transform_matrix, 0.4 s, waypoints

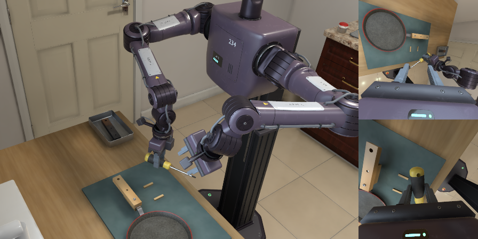R 413 53 93, 5 2 -100, -80 -60 -5, 33. L 460 293 312, 6 -59 -81, 8 -80 59, 50. Base. Camera 925 927 1042, -45 -67 -60, -86 51 7
right matrix: 0.596 -0.802 0.048 0.413 -0.803 -0.596 0.017 0.053 0.015 -0.048 -0.999 0.093; gripper: 0.033
left matrix: 0.995 0.081 0.058 0.460 0.100 -0.802 -0.589 0.293 -0.001 0.592 -0.806 0.312; gripper: 0.050
base: 0.000 0.000 0.000

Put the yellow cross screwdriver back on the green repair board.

right matrix: 0.184 -0.983 0.007 0.402 -0.983 -0.184 -0.003 0.045 0.005 -0.007 -1.000 0.074; gripper: 0.000
